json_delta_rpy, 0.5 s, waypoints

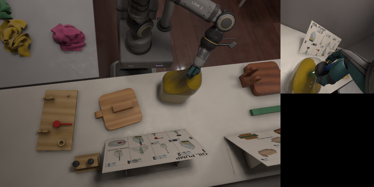R 324 214 318, 0 0 -100, 78 -62 0, 53, tips 12 6 104, 18 72 105, 3 73 106. Base. Camera 685 -77 1020, -35 8 -93, 6 100 6

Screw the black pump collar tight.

{"arm": {"position": {"x": 0.4, "y": 2.1, "z": 1.7}, "rotation": {"roll": 0.3, "pitch": -0.1, "yaw": 47.1}, "thumb": {"thumb_x": -0.1, "thumb_y": 0.4, "thumb_z": 0.0}, "index": {"index_x": 0.0, "index_y": 0.4, "index_z": 0.2}}, "base": {"forward": 0.1, "left": 0.0, "turn_left": 0.0}}
